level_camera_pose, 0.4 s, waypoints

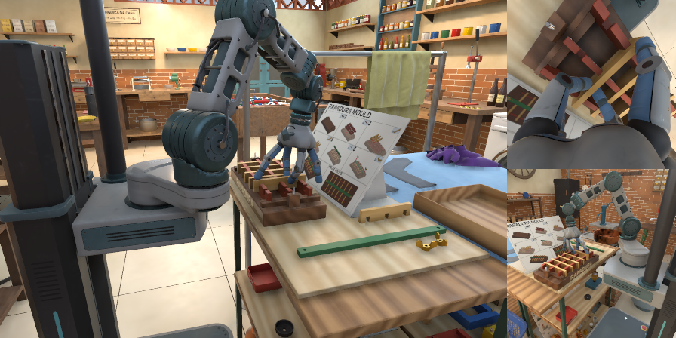R 105 311 866, -15 99 -4, -28 0 96, 5, tips 0 -12 157, 98 0 155, 0 12 157, -98 0 156. Base. Camera 1187, 0 31 95, 100 1 0
R526578466485599496472500596005t500500500i500500500m500500500r500500500 B500500500

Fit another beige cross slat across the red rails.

R526580466485599496472500596000t500514492i499500500m500478486
